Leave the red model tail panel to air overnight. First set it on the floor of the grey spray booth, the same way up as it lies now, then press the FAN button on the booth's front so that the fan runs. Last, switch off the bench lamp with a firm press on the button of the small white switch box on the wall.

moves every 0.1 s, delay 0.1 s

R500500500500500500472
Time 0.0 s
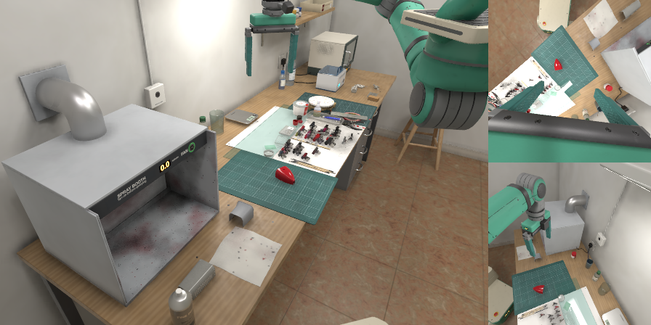C534 R519588506500600500403500475128e613534522

R502507500500499500500
R504518501501498500500
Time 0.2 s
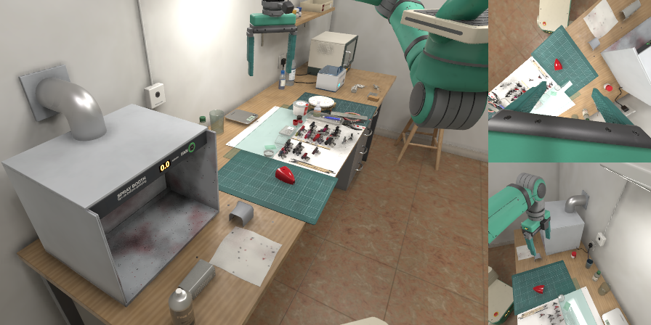C534 R519589506500600500403500474100e613535522

R508532503502496501500
R511544503503495501500
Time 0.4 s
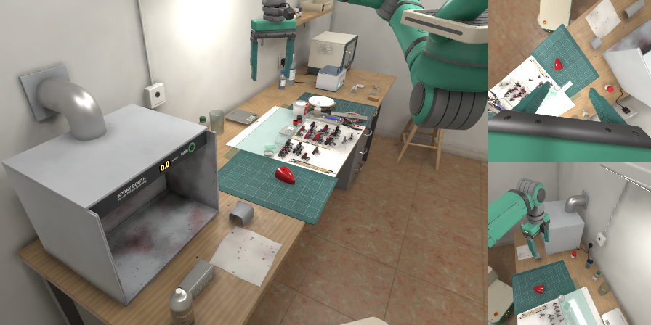C534 R520595507500600501404500471100e615538523

R513552504503494501500
R514554504503493501500
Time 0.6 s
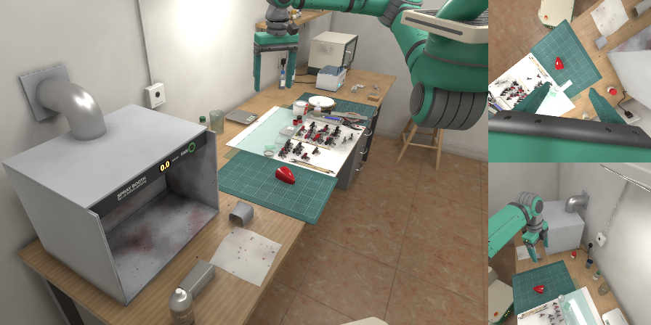C534 R523607507499600504406500467100e618544525

R514554504503493501500
R513553503503494501500
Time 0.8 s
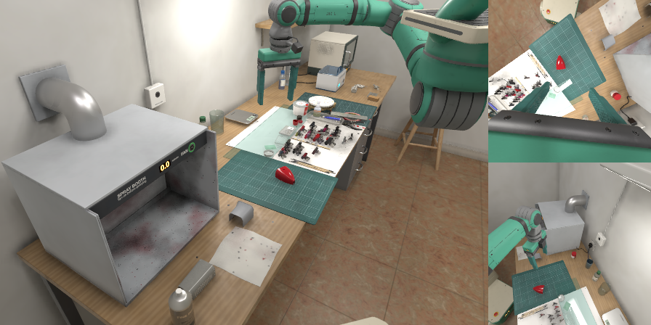C534 R526619508498600506407500462100e622551526

R513553503503494502500
R514553504503494502500
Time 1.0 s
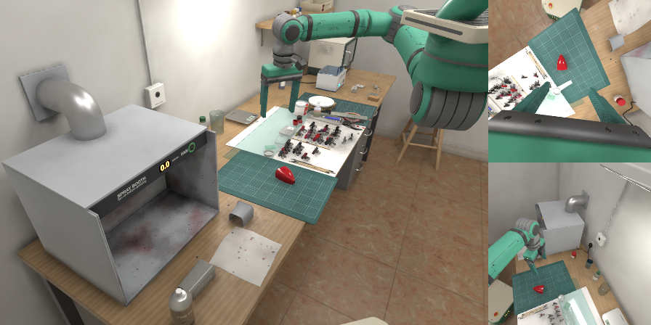C534 R528627509497600507409500459100e623554527

R513553504503493501500
R513553503503493501500
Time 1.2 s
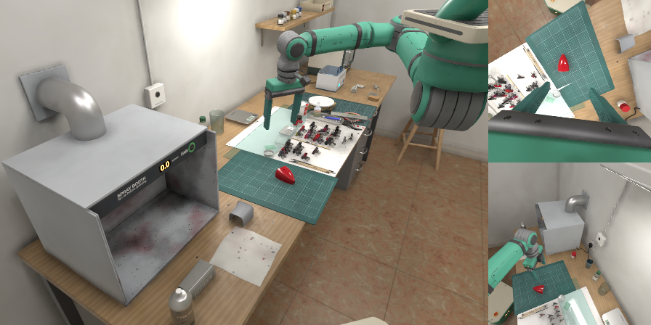C534 R532642510495599510411500454100e629564527

R513552503503494502500
R513551503503494502500
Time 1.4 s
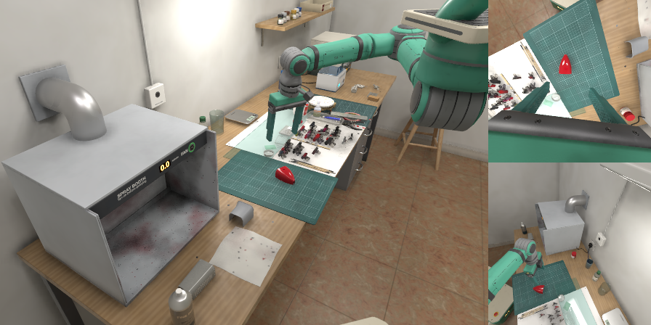C534 R535653510493599511414500449100e632570527

R511546503502495502500
R510538503502496501500
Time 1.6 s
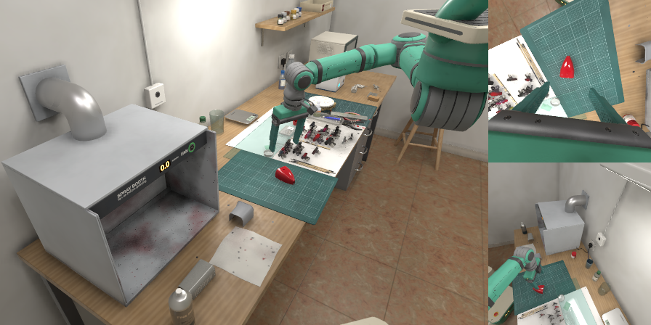C534 R537662511492599513416500446100e634573527

R507528502502496501500e509519497
R505520501
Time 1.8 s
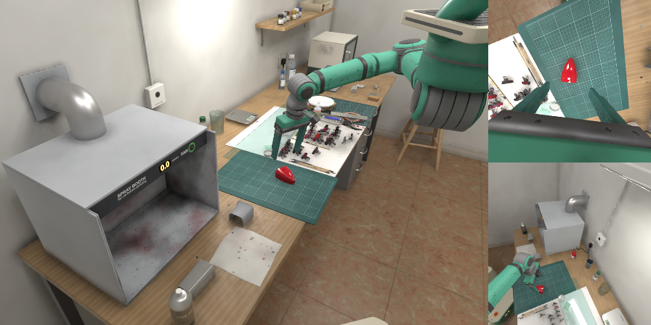C534 R539670512490599514418500443100e637580526

R503512501
R501505501500499500500
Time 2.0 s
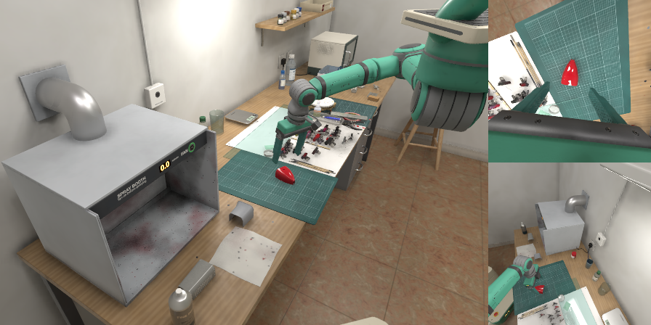C534 R539673512490598514418500443100e638582525

hold
hold
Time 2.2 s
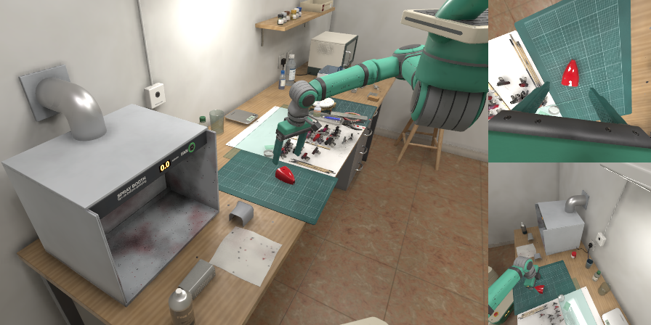C534 R539674512490599514419500442100e638582526

hold
hold
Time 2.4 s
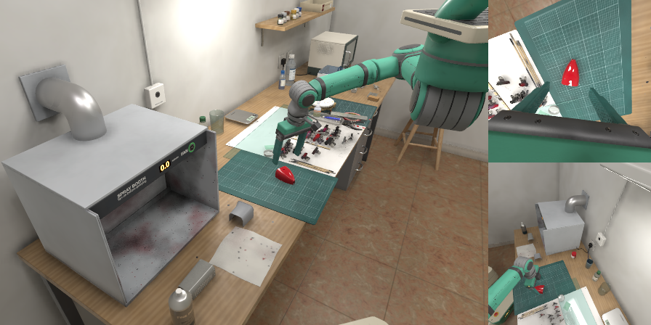C534 R540674512490599514418500442100e639582525

R500499498
R499499497
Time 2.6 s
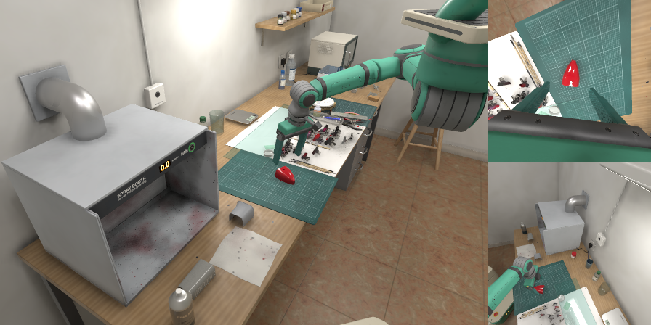C534 R540674512490599514418500442100e639582525

hold
R499500499
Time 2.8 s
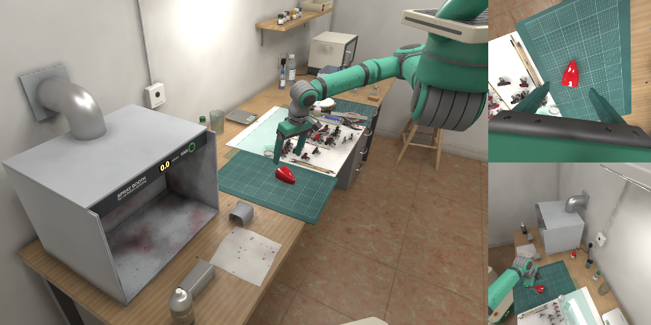C534 R540673511490599514418500442100e638582525

hold
hold
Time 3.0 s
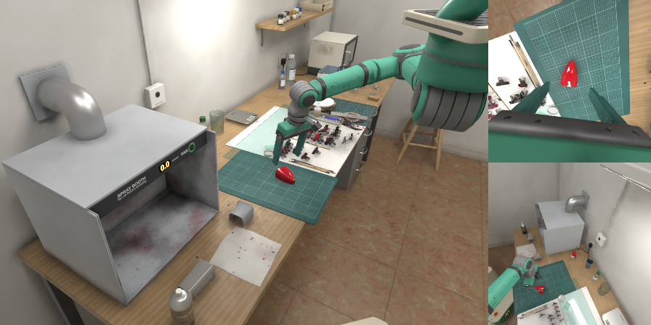C534 R539673511490599514419500442100e638582525

R499506503503501502484
R497513506507501505500
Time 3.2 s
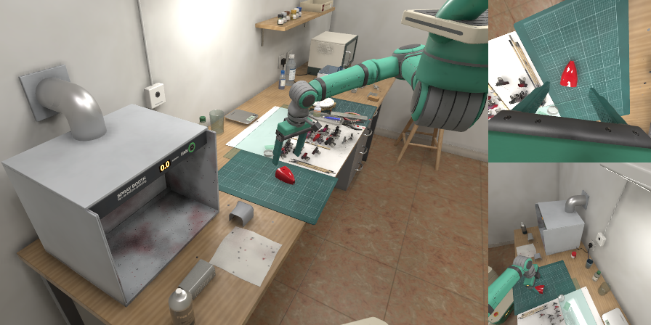C534 R539674511489598515418500442094e638583525

R494520508511500507500
R493523509513499509500
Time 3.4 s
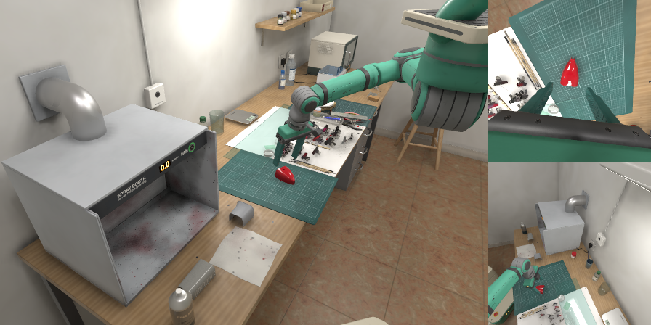C534 R538679513484596523418500442084e639587525

R493523507513499510500
R495521505513500509500
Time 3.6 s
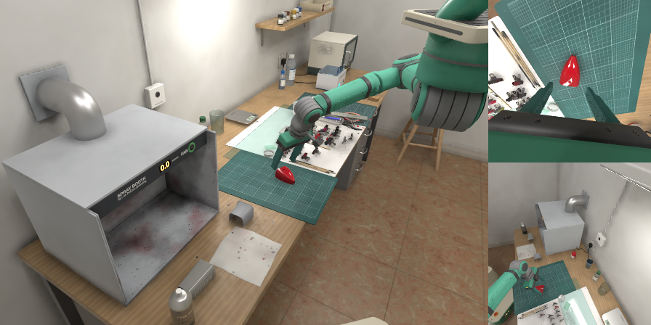C534 R536684515477592532419500442084e641593523

R496518503512500508500
R497514502511500507500
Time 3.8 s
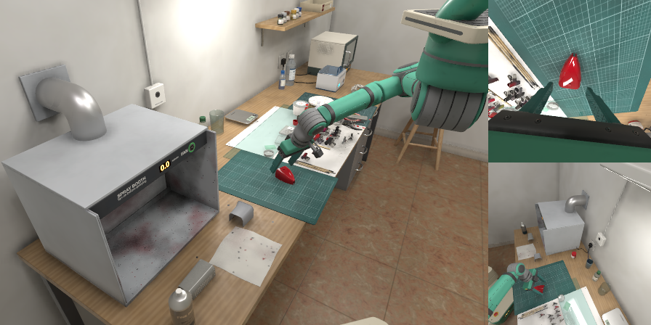C534 R536688515472587540419500442084e642599521

R499511502509500506500e509525490
R499509502506500505500e506517493
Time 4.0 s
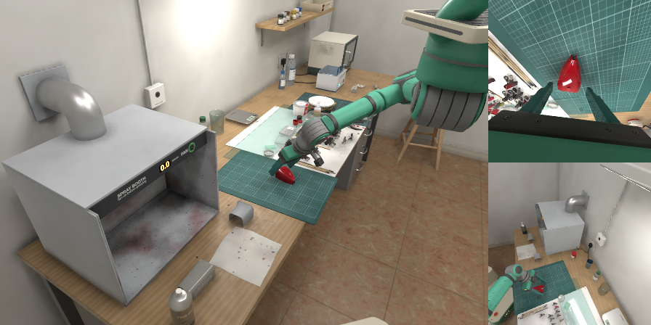C534 R535690516468583545419500442084e644605519

R499506501504500503500e494493504
R499503500503500502500e481473514
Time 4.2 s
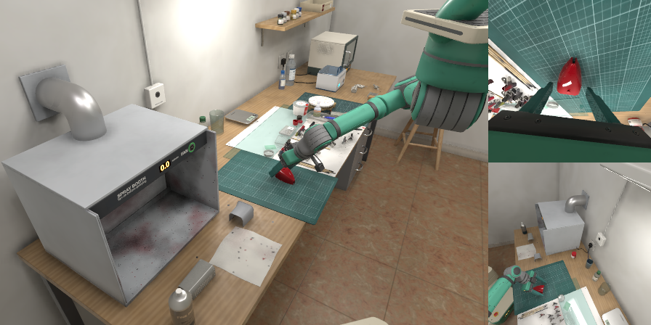C534 R535692516466581548419500442084e643604520

R500501501e484476511
hold
